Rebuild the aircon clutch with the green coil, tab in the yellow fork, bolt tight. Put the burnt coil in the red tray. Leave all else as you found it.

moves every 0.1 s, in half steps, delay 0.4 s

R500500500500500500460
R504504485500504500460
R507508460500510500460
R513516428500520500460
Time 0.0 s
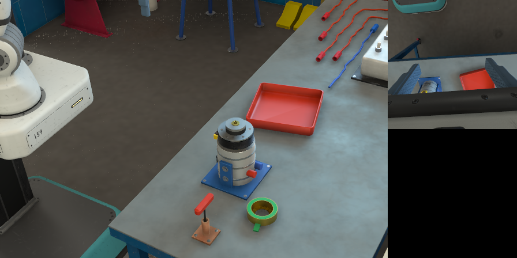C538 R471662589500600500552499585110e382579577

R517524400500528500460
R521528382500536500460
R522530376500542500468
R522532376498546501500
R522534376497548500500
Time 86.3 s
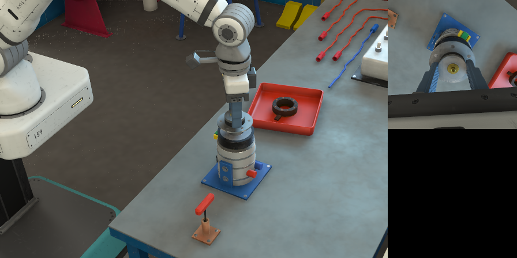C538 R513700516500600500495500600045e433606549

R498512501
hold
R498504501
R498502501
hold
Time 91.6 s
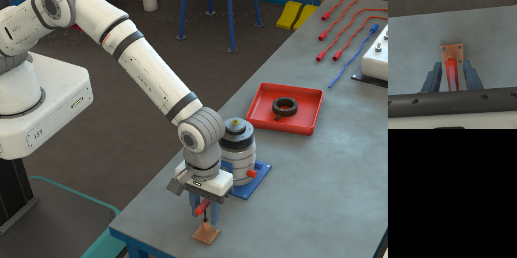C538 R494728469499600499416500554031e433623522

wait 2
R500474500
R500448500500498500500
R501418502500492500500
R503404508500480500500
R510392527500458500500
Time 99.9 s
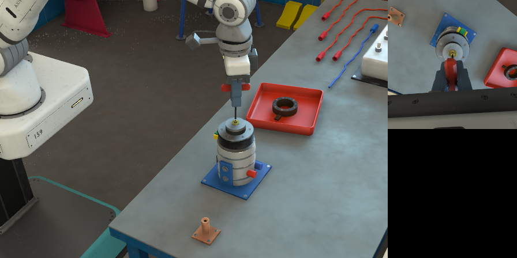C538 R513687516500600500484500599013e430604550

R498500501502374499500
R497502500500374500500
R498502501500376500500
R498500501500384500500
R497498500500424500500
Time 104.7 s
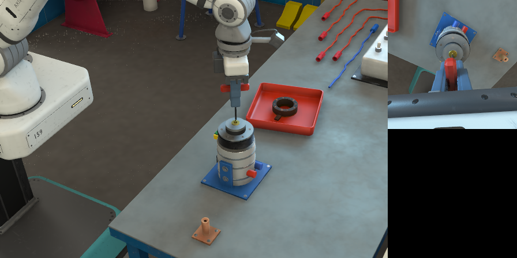C538 R513688516500600500511500401013e430603550

R502500499501376502500
R502500499501376502500
R500500500502376499500
R500500500502374499500
R500500500500374500500
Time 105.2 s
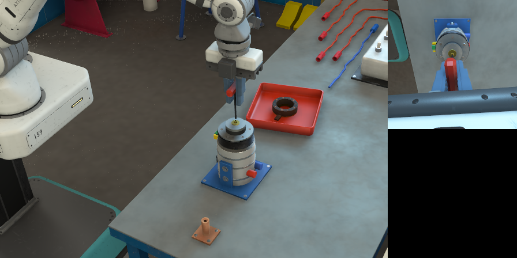C538 R513687516500600500593500463013e430603550

R500498500500376500500
R501498502500376500500
R501498502501376502500
R501500502501374502500
R501500502500374500500
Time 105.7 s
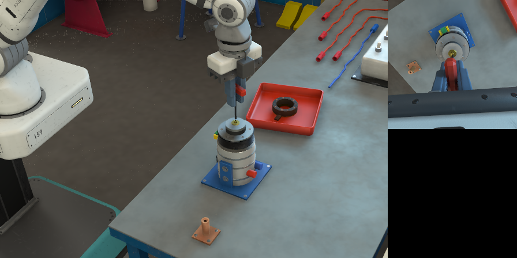C538 R513687516500600500574500567013e430604550

R500500500500376500500
R498498501500376500500
R500500503500376500500
R498500501502374499500
R498500501503374500500
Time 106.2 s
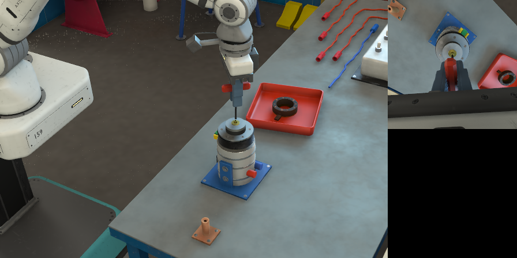C538 R513687516500600500472500596013e431604550

R500500500501376502500
R498500501500376500500
R498500501500384500500
R497500500500424500500
hold
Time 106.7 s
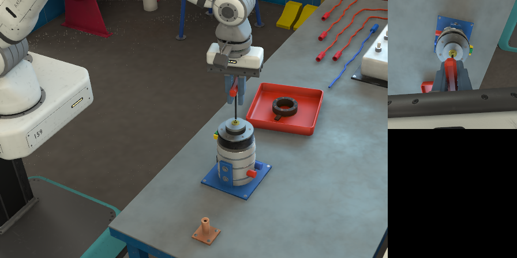C538 R513687516500600500402500518013e430604550

R500500500502494499500
R500498500
R500498500500500500500
hold
hold
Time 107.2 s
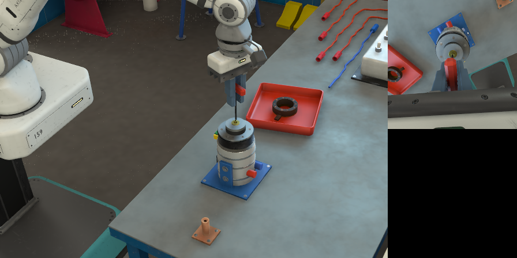C538 R513688517500600500417500444013e430604551

R497502500500502500500
R497504500
R500508500500504500500
R500508500500504500500
R500506500500506500500
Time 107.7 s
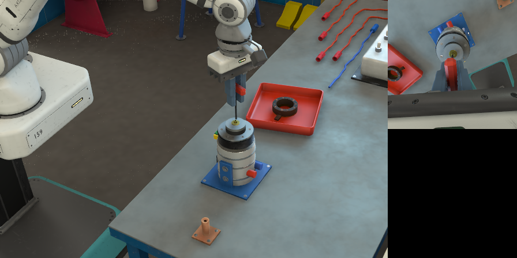C538 R513688517500600500418500443013e430604550

R500502500500514500500
R500500500500554500500
R502498499499596498500
R502498499499620498500
R502498499499624498500
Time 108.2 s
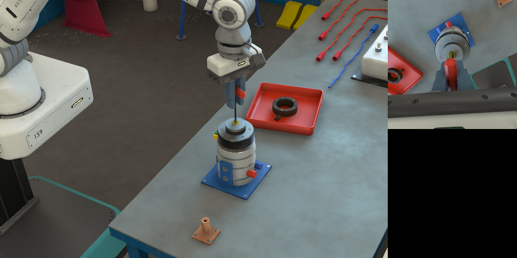C538 R513689516500600500416500446013e431604550

R502498499498626501500
R502498499498626501500
R502498499497626500500
R499498498499624498500
R499498498499624498500
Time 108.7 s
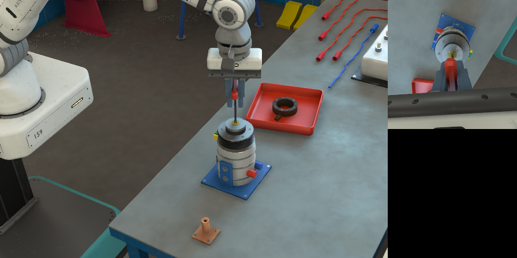C538 R513689516500600500403500522013e431604550

R499498498500626500500
R499498498498626501500
R499498498498626501500
R499498498499624498500
R497498500499624498500
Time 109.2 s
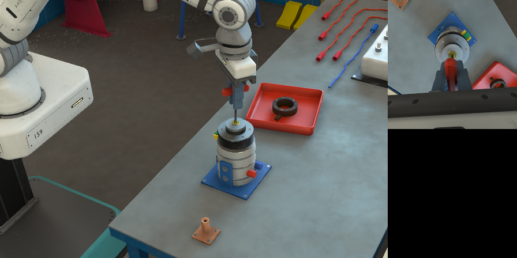C538 R513689516500600500477500597013e431604550

R497498500499626498500
R497498500498626501500
R498498501498626501500
R498498501500624500500
R498498501500624500500
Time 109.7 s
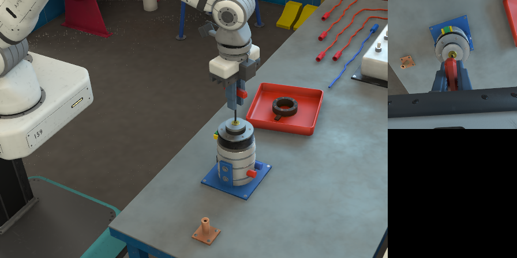C538 R513689516500600500577499563013e431604550

R498500501500626500500
R498498501500626500500
R500498503499626498500
R500498503500624500500
R500498503498616501500
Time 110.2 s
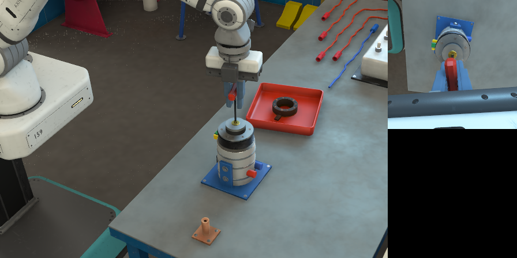C538 R513689516500600500591500458013e430604550

R501494502500568500500
R500488500500508500500
R500486500502444499500
R499492498502402499500
R499498498500380500500
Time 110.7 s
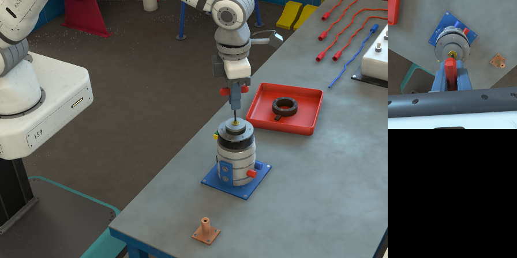C538 R513689516500600500504500400013e430604550

R499498498500376500500
R498498501501376502500
R500500500501376502500
R502500499501376502500
R502500499500376500500
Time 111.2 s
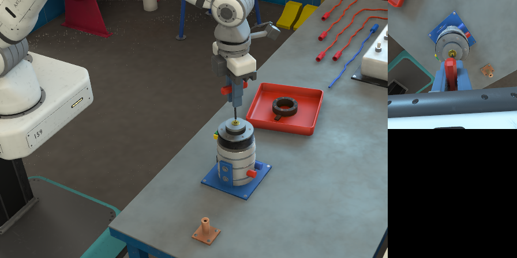C538 R513688516500600500551500414013e430603550

R500498500502376499500
R500498500502374499500
R500500500501374502500
R502500499501376502500
R501500502500376500500
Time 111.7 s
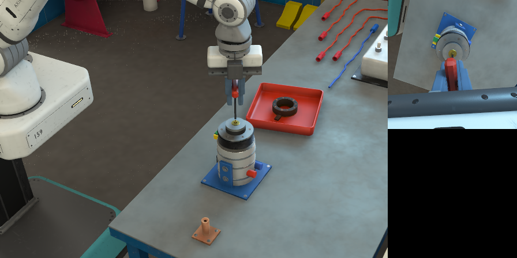C538 R513688516500600500600500507013e430604550

R501498502500376500500
R501498502500374500500
R501500502501374502500
R500500500500376500500
R498498501502376499500
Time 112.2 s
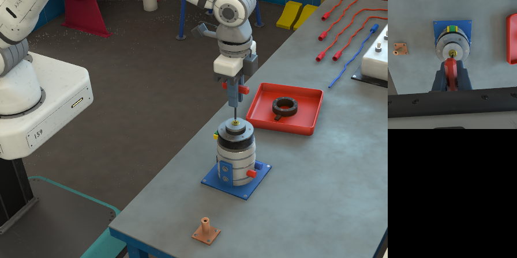C538 R513688516500600500538500592013e430604550

R498498501502376499500
R498500501500376500500
R500502503500374500500
R500502503500374500500
R498500501501376502500
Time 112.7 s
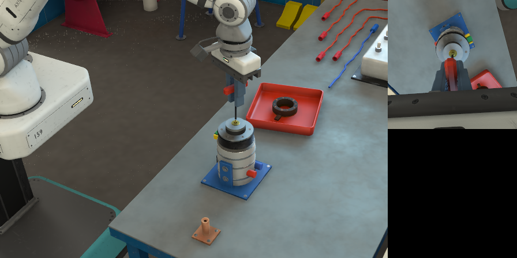C538 R513687516500600500434500575013e430604550

R497500500500384500500
R497500500500424500500
R497498500500470500500
R500498500
R500498500500500500500
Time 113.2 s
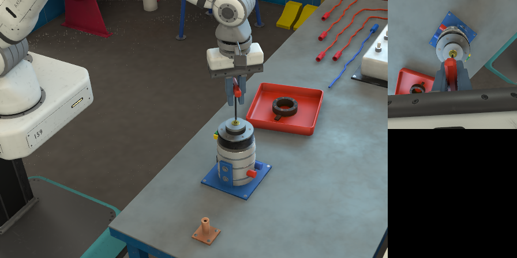C538 R513688517500600500403500474013e430604550

R500500500
R500502500
R503506500500502500500
R503508500500504500500
R500508500500504500500
R498506501500506500500
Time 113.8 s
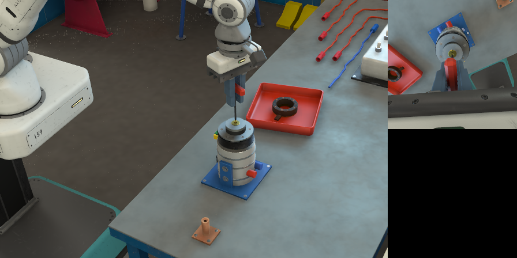C538 R513688516500600500418500443013e430603550

R500506500500514500500
R500506500500552500500
R502504499500594500500
R502504499500616500500
R502504499500622500500
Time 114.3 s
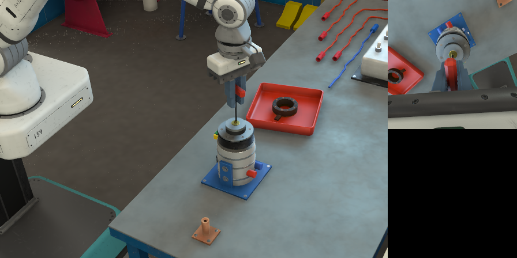C538 R513689517500600500415500447013e431604550

R500504500500622500500
R499506498500622500500
R500506497500622500500
R500506497498622501500
R500506497498622501500
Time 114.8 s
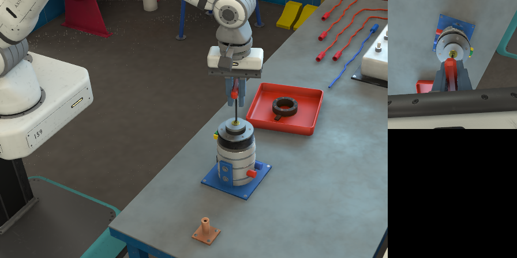C538 R513689516500600500405500530013e431604550

R499506498498622501500
R499506498500622500500
R499506498500622500500
R497506500500622500500
R497506500500622500500
